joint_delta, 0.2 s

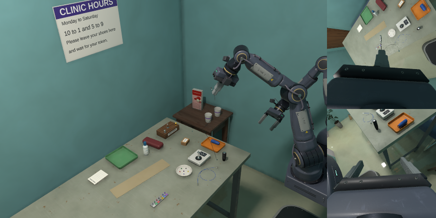R joints -10 27 -15 123 67 38 57, 418 -65 953, 22 72 -65, 89 -42 -16, 110. L joints -37 26 -92 35 22 98 103, 468 434 1380, 42 24 -87, -54 -71 -46, 0. Torso joints 519. Base. Camera -247 1407 1994, 65 -57 -50, -69 -72 -7

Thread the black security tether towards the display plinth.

R500500500499500500500500 L501501500500500500500500 B501499501
